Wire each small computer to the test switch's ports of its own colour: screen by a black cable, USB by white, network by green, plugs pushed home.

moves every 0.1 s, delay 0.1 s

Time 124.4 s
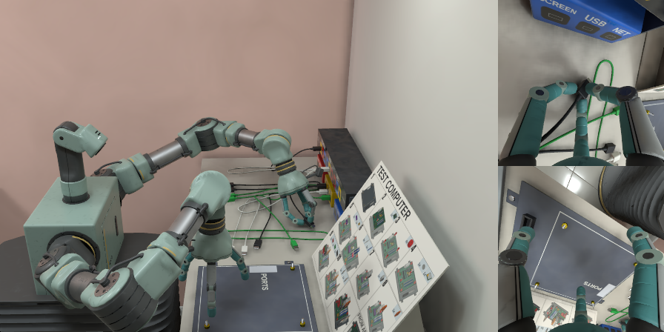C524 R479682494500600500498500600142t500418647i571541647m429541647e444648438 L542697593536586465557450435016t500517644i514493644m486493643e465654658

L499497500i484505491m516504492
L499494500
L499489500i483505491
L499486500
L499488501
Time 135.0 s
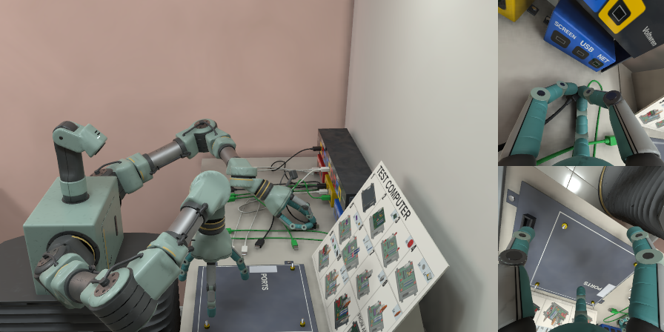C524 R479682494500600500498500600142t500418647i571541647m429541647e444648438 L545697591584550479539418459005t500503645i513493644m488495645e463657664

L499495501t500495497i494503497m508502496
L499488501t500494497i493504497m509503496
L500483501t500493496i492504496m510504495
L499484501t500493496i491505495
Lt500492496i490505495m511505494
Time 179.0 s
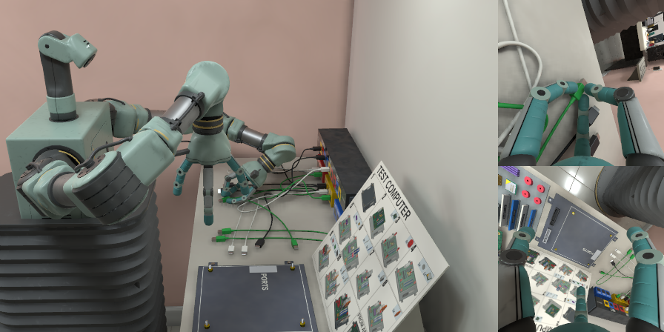C524 R480627494500600500498500600142t500418647i571541647m429541647e444593438 L482699634423559474444419481008t500511642i514495644m489499642e461646668

Lt500492496i477509486m519504489
Lt500498500i483505492m514500495
Lt500494498i479508488m519503491
Lt500490494i475510483m523506486
L498498500i474511482m524506485
L498496500
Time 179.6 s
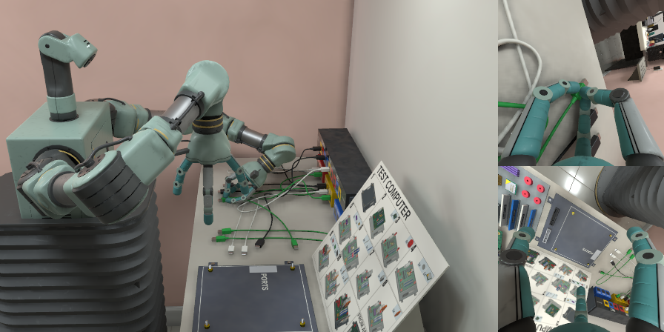C524 R480627494500600500498500600142t500418647i571541647m429541647e444593438 L482699634423559474444419481004t500506641i513497644m489501642e461646668

L498491500
L498486500
L499482500
L499479499
L499481499
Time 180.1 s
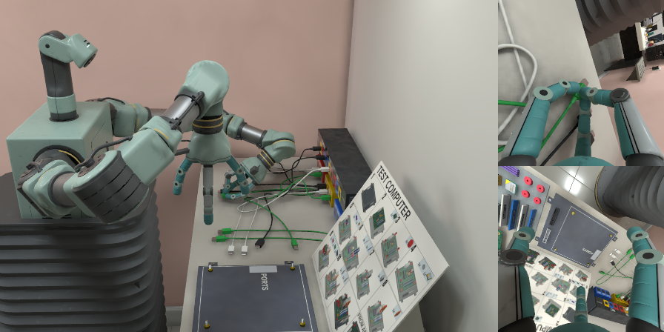C524 R480627494500600500498500600142t500418647i571541647m429541647e444593438 L482696634423559474444419481004t500506641i513497644m489502642e461644669

hold
hold
L498498500
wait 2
Lm524505484
hold
L499499499
Lm524505485
hold
L499499500
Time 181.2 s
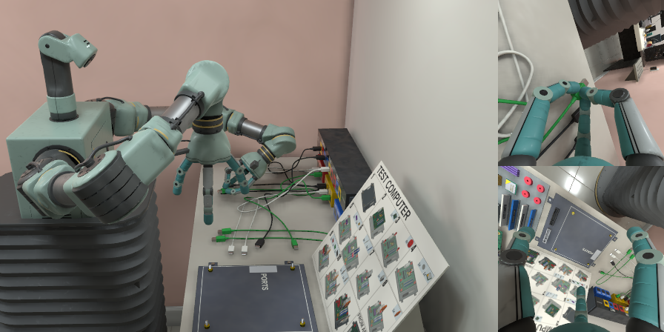C524 R480627494500600500498500600142t500418647i571541647m429541647e444593438 L482691634423559474444419481004t500506641i513497644m489502642e461641669

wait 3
L498496499501505497500
L498492498501510493500
L497487497501519487500
L497484496502525484500
L497481495502530481500
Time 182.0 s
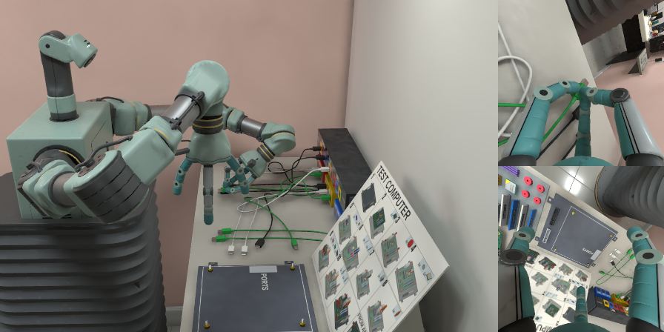C524 R480627494500600500498500600142t500418647i571541647m429541647e444593438 L482690634425564482437423487004t500506641i513497644m489502642e461638670

L498480494501532481500
L500480493499533483500m525505485
L502481492497534486500
L505482491496536488500i473511481
L507482490496537489500
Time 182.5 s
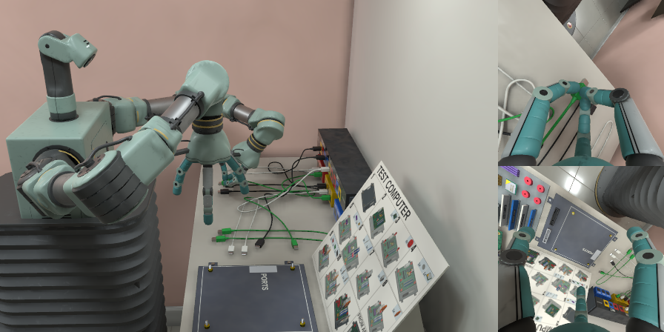C524 R480627494500600500498500600142t500418647i571541647m429541647e444593438 L483683632445582514421443522004t500506641i513497644m489502642e462628670

L509483489496537491500t500491495m525505484e508469487
L512485489496537493500e508467485
L514487488496537496500e508471484
L516488488497538497500
L520489488498538498500
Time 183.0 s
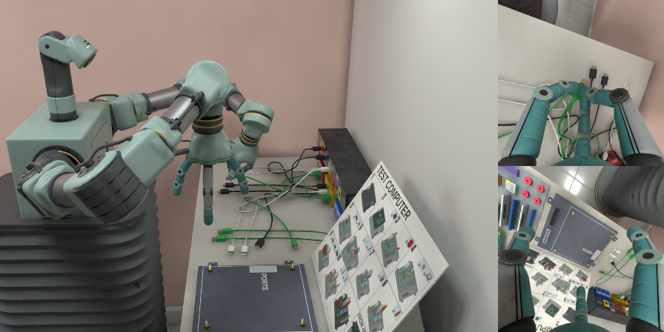C524 R480627494500600500498500600142t500418647i571541647m429541647e444593438 L487677628467589532436454562004t500506641i513497644m489502642e465616665

L523490487499538499500
L525491487500538500500
L526492487502538500500
L527494488503538500500
L528495489505538499500
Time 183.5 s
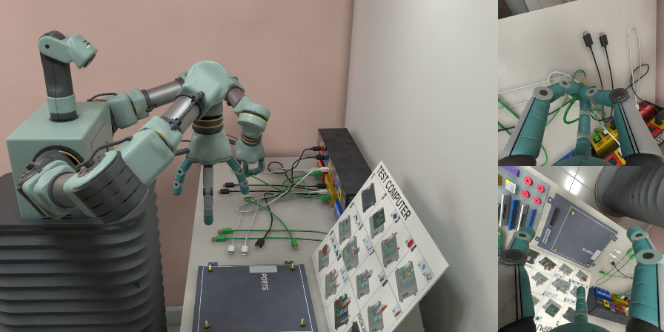C524 R480627494500600500498500600142t500418647i571541647m429541647e444593438 L499673622493590543485457589004t500506641i513497644m489502642e468607657

L529496490506538499500
L529497491507538498500m525504484
L530498491507538497500
L531499492508538496500
L533500493508537495500
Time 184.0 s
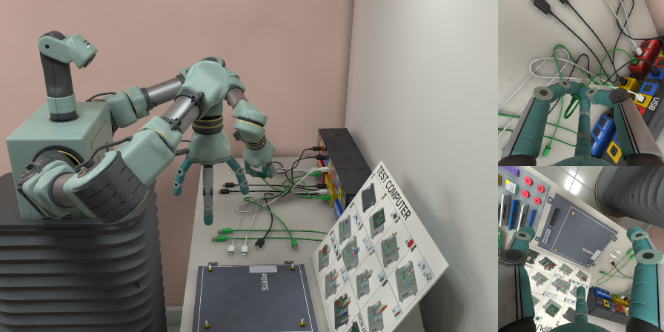C524 R480627494500600500498500600142t500418647i571541647m429541647e444593438 L513671618521586547534448579004t500506641i513497644m489501642e470603651

L535501494508537493500
L537501495507537492500
L538502497507537491500
L537502498506536490500
L536503500505536489500
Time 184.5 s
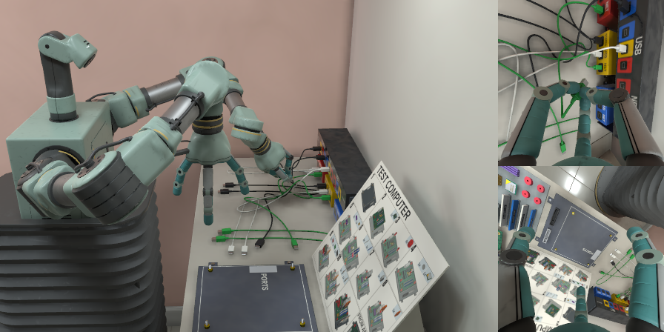C524 R480627494500600500498500600142t500418647i571541647m429541647e444593438 L530672614553577536564436543004t500506641i513497644m489501642e469604654

L532503501504535489500
L529503502503532489500
L524502503502526491500
L521502503501520492500m526504484
L521503502501512492500
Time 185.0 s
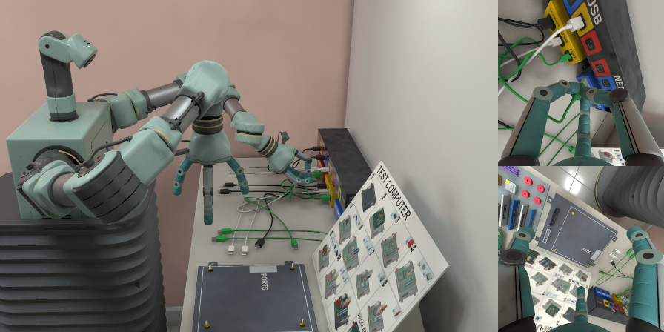C524 R480627494500600500498500600142t500418647i571541647m429541647e444593438 L544673614574566511566425508004t500506641i513497644m489501642e464613665

L522504501500506492500e503515499
L520503500500502493500e507503491
L514502500500500495500e508491487
L507500501e506488489
L502499501e504491492
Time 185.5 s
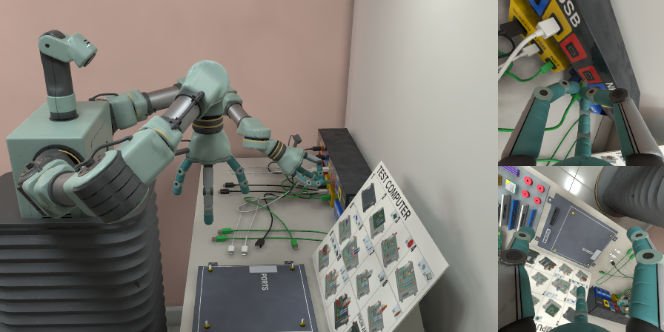C524 R480627494500600500498500600142t500418647i571541647m429541647e444592438 L554675614582557500557418498004t500505641i513497644m489501642e465616666

hold
hold
Lt500492495
hold
L500499500498501499500
L500499500497501499500
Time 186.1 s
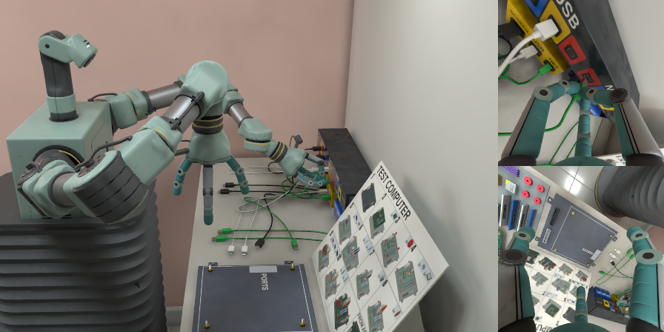C524 R480627494500600500498500600142t500418647i571541647m429541647e444593438 L555675614582557501557418498004t500506641i513497644m489501642e465613664

L502499501
L502498501498500500500
L503499501
L503499501
L504499501
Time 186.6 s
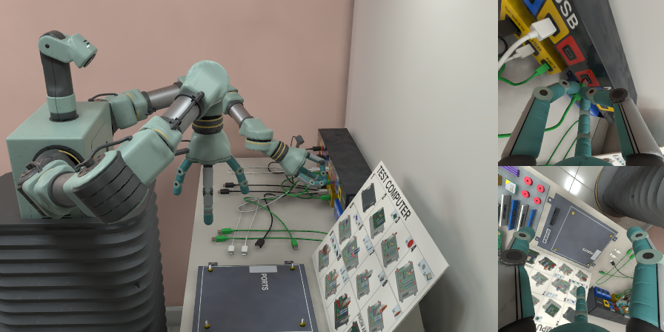C524 R480627494500600500498500600142t500418647i571541647m429541647e444593438 L556675614583556498556417500004t500506641i513497644m489501642e465615665

L504498501
L502498500
hold
hold
L502499500m526503484
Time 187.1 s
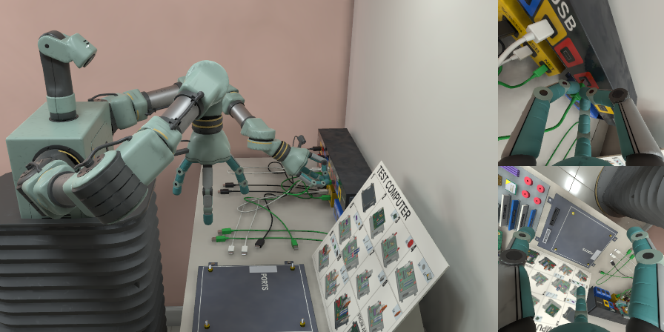C524 R479627494500600500498500600142t500418647i571541647m429541647e444593438 L558675614583556498556417500004t500505641i513497644m489501642e466615664

L504499500
L506499500
L507498501
L506498501
L507498501i473511480
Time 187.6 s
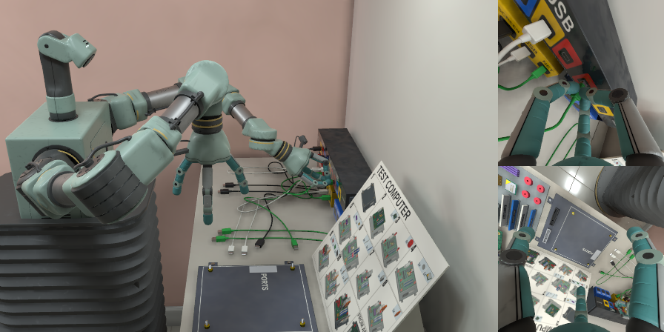C524 R479627494500600500498500600142t500418647i571541647m429541647e444593438 L559675614582557498557418500003t500505641i513496644m489501642e466615664

L509499501
L509499501
Lt500493496
L505499500t500492494
hold
Lt500492495
